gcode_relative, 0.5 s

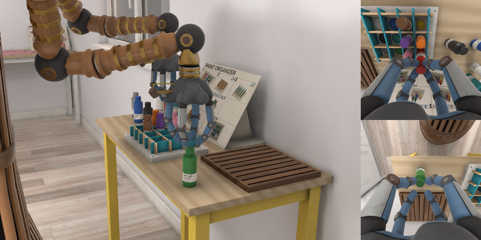R 463 -239 968, 0 0 -100, 65 76 0, 37, tips 0 -29 179, 28 0 179, 0 28 179, -28 0 179. L 560 208 985, 0 0 -100, -76 65 0, 20, tips 0 20 178, 20 0 178, 0 -19 178, -20 0 178. Base. Camera 20 -1302 1351, 35 90 -27, 93 -36 0

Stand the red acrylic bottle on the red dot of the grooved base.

T1 G91 G1 X0.0 Y0.0 Z0.0 A0.0 B0.0 C0.0 S37.7
T2 G91 G1 X-0.5 Y-0.7 Z-9.3 A-0.1 B-0.2 C-0.5 S5.2
